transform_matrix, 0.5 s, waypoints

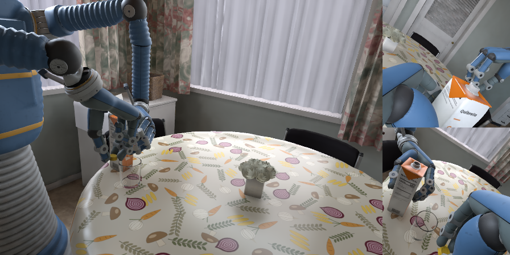R 733 127 931, -2 -4 -100, 10 99 -4, 16, tips 26 52 198, 42 93 200, 11 95 199, -19 69 90. L 565 292 874, 9 -92 -37, -100 -9 -2, 60, tips 26 -29 198, 37 -116 200, 8 -115 200, -22 -114 193. Camera 1339 -315 1282, -55 76 -34, 79 60 6
right matrix: -0.995 0.103 -0.015 0.733 0.104 0.994 -0.037 0.127 0.011 -0.039 -0.999 0.931; gripper: 0.016; thumb: 0.026 0.052 0.198; index: 0.042 0.093 0.200; middle: 0.011 0.095 0.199; ring: -0.019 0.069 0.090
left matrix: 0.016 -0.996 0.089 0.565 -0.374 -0.089 -0.923 0.292 0.927 -0.018 -0.374 0.874; gripper: 0.060; thumb: 0.026 -0.029 0.198; index: 0.037 -0.116 0.200; middle: 0.008 -0.115 0.200; ring: -0.022 -0.114 0.193

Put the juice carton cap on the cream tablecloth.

right matrix: -0.954 0.299 -0.015 0.767 0.300 0.954 -0.031 0.091 0.005 -0.034 -0.999 0.822; gripper: 0.001; thumb: 0.027 0.065 0.195; index: 0.041 0.085 0.198; middle: 0.011 0.089 0.197
left matrix: 0.010 -0.996 0.089 0.565 -0.382 -0.086 -0.920 0.293 0.924 -0.025 -0.382 0.874; gripper: 0.046; thumb: 0.030 -0.067 0.189; index: 0.036 -0.095 0.195; middle: 0.008 -0.107 0.197; ring: -0.021 -0.109 0.192
